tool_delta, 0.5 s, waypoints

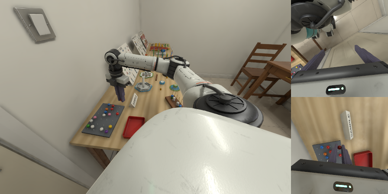R -152 409 477, -1 100 0, 88 0 -48, 16. L -251 198 -269, 0 100 0, -50 0 -87, 128. Base. Head -60 39. Camera 488, 0 63 77, 100 0 0

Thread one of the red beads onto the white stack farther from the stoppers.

R543581471499500474498 L500500500 B500500500
